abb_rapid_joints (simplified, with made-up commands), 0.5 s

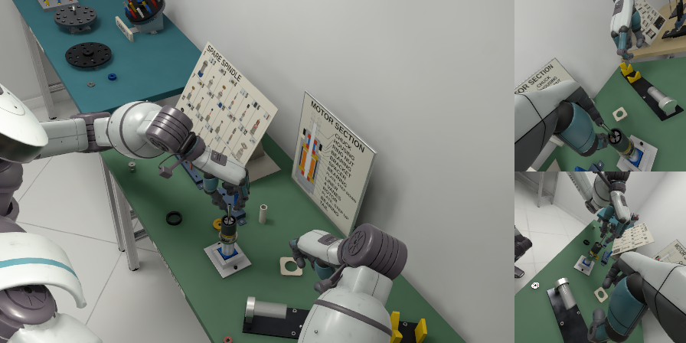R joints 75 55 -28 107 101 -93 -46, 640 -286 218, 0 1 -100, 4 100 1, 27, tips 24 25 133, 25 91 135, 9 54 93. L joints 79 33 -46 133 44 -90 37, 598 -10 212, 10 -8 -99, -81 57 -13, 6, tips 21 -39 153, 24 -77 155, 9 -54 92. Torso joints 392. Base. Camera 162 -707 1143, 42 57 -70, 84 -54 7
T_ROB_R: MoveAbsJ [75.1,55.2,-27.8,106.7,100.7,-92.5,-46.5], v10, fine, tool0;
T_ROB_R: g_MoveTo 27.1;
T_ROB_R: Set_thumb [24.0,25.3,132.9];
T_ROB_R: Set_index [24.6,91.4,134.7];
T_ROB_R: Set_middle [8.7,54.3,92.5];
T_ROB_L: MoveAbsJ [78.6,33.1,-46.2,133.3,43.6,-90.3,37.0], v10, fine, tool0;
T_ROB_L: g_MoveTo 5.7;
T_ROB_L: Set_thumb [20.9,-39.5,152.7];
T_ROB_L: Set_index [23.7,-77.1,154.7];
T_ROB_L: Set_middle [8.7,-54.1,92.5];
Set_torso [392.1];
Set_base [0.0,0.0,0.0];

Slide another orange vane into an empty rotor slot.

T_ROB_R: MoveAbsJ [75.2,55.2,-27.8,106.7,100.6,-92.5,-46.4], v10, fine, tool0;
T_ROB_R: g_MoveTo 27.7;
T_ROB_R: Set_thumb [24.0,25.3,132.8];
T_ROB_R: Set_index [24.5,91.4,134.7];
T_ROB_R: Set_middle [8.7,54.3,92.7];
T_ROB_L: MoveAbsJ [82.2,34.5,-40.3,133.7,50.6,-94.3,38.5], v150, fine, tool0;
T_ROB_L: g_MoveTo 6.1;
T_ROB_L: Set_thumb [20.9,-39.7,152.8];
T_ROB_L: Set_middle [8.7,-54.1,92.6];
Set_base [0.0,0.2,0.0];
